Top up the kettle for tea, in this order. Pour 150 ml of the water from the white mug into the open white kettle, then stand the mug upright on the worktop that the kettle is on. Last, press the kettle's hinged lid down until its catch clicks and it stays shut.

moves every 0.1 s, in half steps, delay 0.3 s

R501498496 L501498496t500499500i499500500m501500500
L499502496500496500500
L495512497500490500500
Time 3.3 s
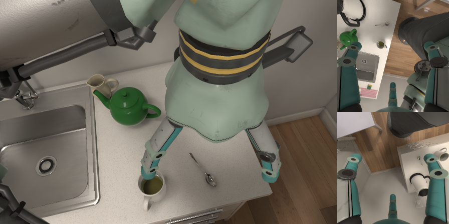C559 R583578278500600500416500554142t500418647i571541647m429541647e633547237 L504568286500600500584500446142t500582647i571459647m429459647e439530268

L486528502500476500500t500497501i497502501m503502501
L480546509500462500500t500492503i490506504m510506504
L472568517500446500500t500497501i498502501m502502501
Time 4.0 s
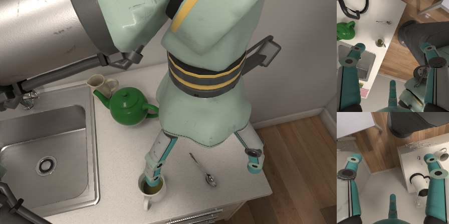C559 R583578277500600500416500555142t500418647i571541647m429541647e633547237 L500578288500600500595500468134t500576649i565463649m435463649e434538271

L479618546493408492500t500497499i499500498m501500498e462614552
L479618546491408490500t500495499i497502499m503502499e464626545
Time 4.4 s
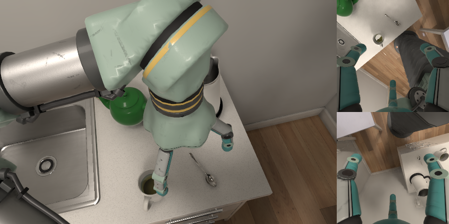C559 R583578278500600500416500555142t500418647i571541647m429541647e633547237 L495598296503600499598497519131t500574647i563463647m437463647e426555278

L481574521494444495500i495503500m505503500
L483550512497462499500t500498500e506646540
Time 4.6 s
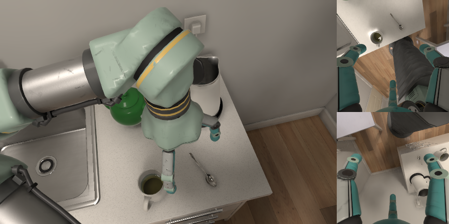C559 R583578278500600500416500555142t500418647i571541647m429541647e633547237 L493608300507600497589495545124t500570646i561465647m439465647e423567282

L489538506497470499500t500498500e521646541
L491536505495470497500t500497500e525634532
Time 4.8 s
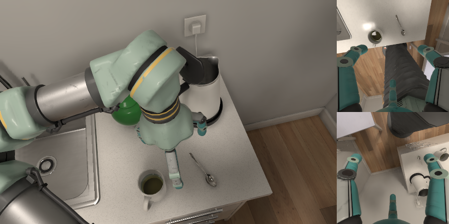C559 R583578278500600500416500555142t500418647i571541647m429541647e633547237 L492615303510599496579494561121t500568647i559466647m441466647e421574284

L491536505495472497500t500496501i492504501m508504501
L482544504493466498500t500497500i498501500m502501500
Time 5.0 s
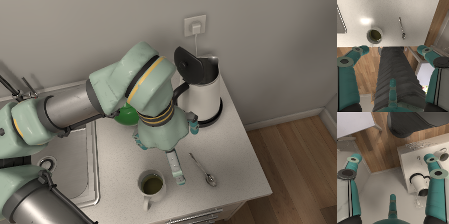C559 R583578278500600500416500554142t500418647i571541647m429541647e633547236 L490621305512599496569494572114t500566647i556468646m444468646e422593289

L471564501491452497500t500494501i491505501m509505501
L461586497486436494500t500499500i502499500m498499500
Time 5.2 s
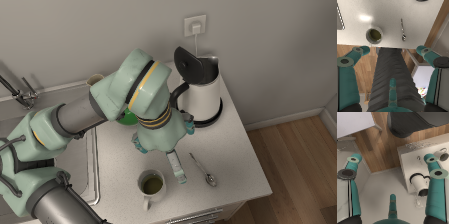C559 R584578278500600500416500555142t500418647i571541647m429541647e633547236 L490625305514599496562495578112t500565647i556468646m444468646e424603290

L449600491483426493500e478614417
L443604485481424493500t500502499e472598398
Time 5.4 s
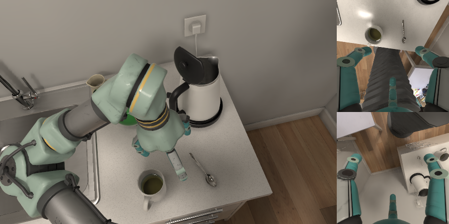C559 R584578278500600500416500555142t500418647i571541647m429541647e633547237 L488629306515599495554496584105t500562647i552470647m448470647e424610288

L443598478482432495500e470576392
L448588474484444495500e473558393
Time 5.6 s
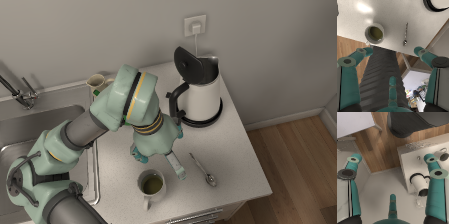C559 R583578278500600500416500555142t500418647i571541647m429541647e633547237 L485636306518598494536499593102t500561647i551471647m449471647e422621282

L459570475488462495500e481538412
L468554479492476496500e485524431
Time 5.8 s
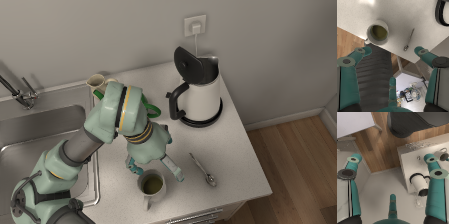C559 R583578278500600500416500554142t500418647i571541647m429541647e633547237 L480646305523597493514504599107t500562647i553469647m447469647e419629272

L481536485e488510456
L489522491e489502472
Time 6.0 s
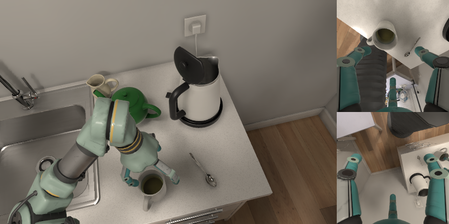C559 R583578277500600500416500554142t500418647i571541647m429541647e633547236 L476653303526596492498509600107t500562647i553469647m447469647e417633263

L496510495500500500500
hold
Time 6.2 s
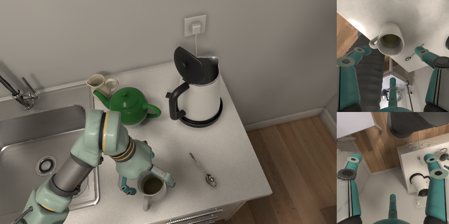C559 R583578277500600500416500554142t500418647i571541647m429541647e633547237 L474657302527596491493511599107t500562647i553469647m447469647e417634260

hold
L501496496
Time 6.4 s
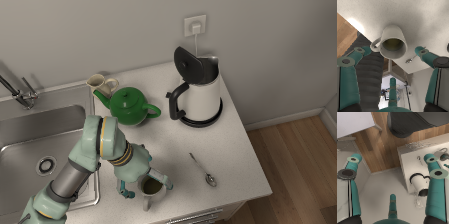C559 R583578277500600500416500555142t500418647i571541647m429541647e633547237 L472660301528596491491512599107t500562647i553469647m447469647e416635257

hold
L501498496t500499500
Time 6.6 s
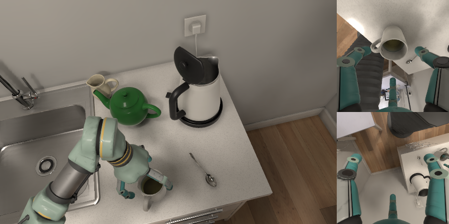C559 R583578278500600500416500555142t500418647i571541647m429541647e633547237 L472661301528596491491512599107t500562647i553469647m447469647e416634257

L500504500500498500500
L501514502500496500500t500498500i498501500m502501500e499502496
L501530504500494500500t500493500i495503500m505503500e497500490
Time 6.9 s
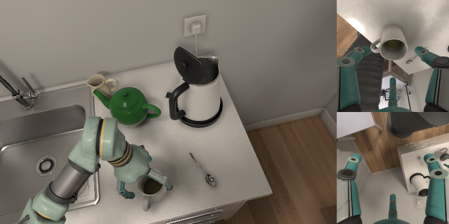C559 R583578278500600500416500555142t500418647i571541647m429541647e633547237 L472660301528596491491512599107t500562647i553469647m447469647e416634257

L501544502500494500500t500497500i498501500m502501500e497504484
L501552502
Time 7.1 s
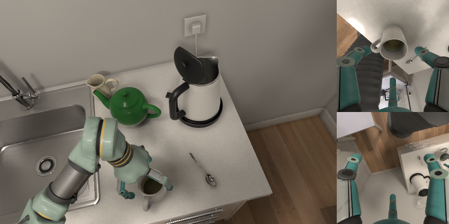C559 R583578277500600500416500554142t500418647i571541647m429541647e633547237 L472661301528596491491512599107t500561646i553469647m447469647e416634257

L500554500t500495500i491505500m509505500
L499554498t500500501i498501500m502501500
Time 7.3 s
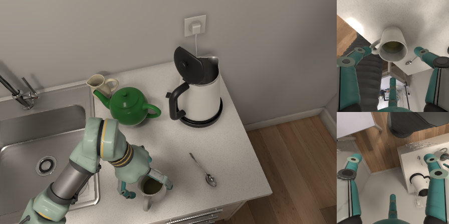C559 R583578278500600500416500555142t500418647i571541647m429541647e633547237 L472664302528596492489512599100t500557647i551471647m449471647e415635255

L501552497t500495500i497502499m503502499
L501542497t500493500i496502500m504502500
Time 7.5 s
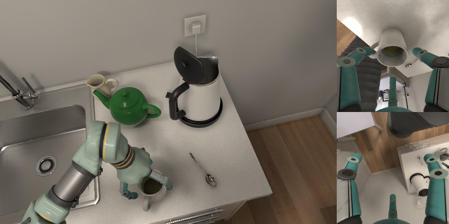C559 R583578278500600500416500555142t500418647i571541647m429541647e633547237 L472668302528596492488512599100t500557646i551471647m449471647e416635254

L501530497t500498500i496502500m504502500
L501516496t500499500i496502500m504502500
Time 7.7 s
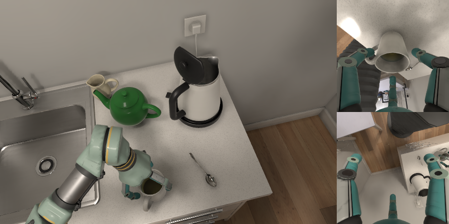C559 R583578278500600500416500555142t500418647i571541647m429541647e633547237 L472674302528596492488512599092t500555647i546473647m454473647e417638252

Lt500496499i495503499m505503499
Lt500487498i486508498m514508498
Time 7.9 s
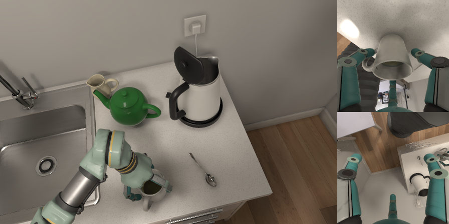C559 R583578278500600500416500555142t500418647i571541647m429541647e633547237 L472678302528596492488512599086t500550647i545474647m455474647e417640251

Lt500495500i496502500m504502500
L499498498i497502500m503502500
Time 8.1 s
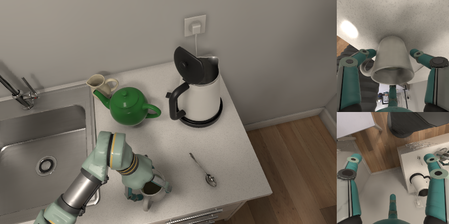C559 R583578278500600500416500555142t500418647i571541647m429541647e633547237 L472679302528596492488512599084t500551647i542475647m458475647e417640250

Lt500489498i485509497m515509497
Lt500479495i473516492m526515492
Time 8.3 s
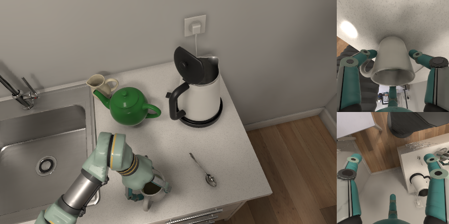C559 R583578278500600500416500555142t500418647i571541647m429541647e633547237 L472680302528596492488512599076t500546646i540477646m461477646e417640250

Lt500475494i469519489m531518489
Lt500475494i468519488m532518488
Li467519488
hold
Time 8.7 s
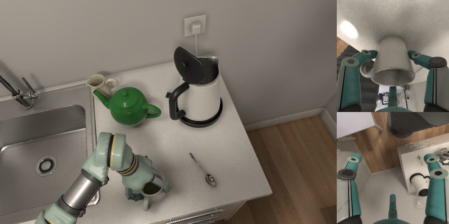C559 R583578277500600500416500555142t500418647i571541647m429541647e633547237 L472680302528596492488512599072t500544646i539477646m463479646e417640250

hold
hold
